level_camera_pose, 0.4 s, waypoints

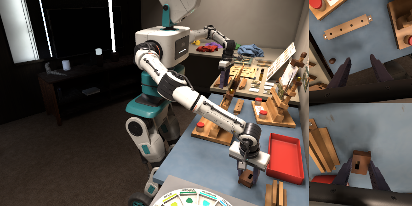R 367 654 682, 23 94 25, -75 1 67, 46. L 449 532 1377, 0 100 0, -63 0 -77, 56. Base. Camera 669, 0 43 90, 100 1 0
R592663420523594525425501567046 L612633594500600500437500423056 B500500500

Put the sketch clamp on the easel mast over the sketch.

R592653423523593528425499566036
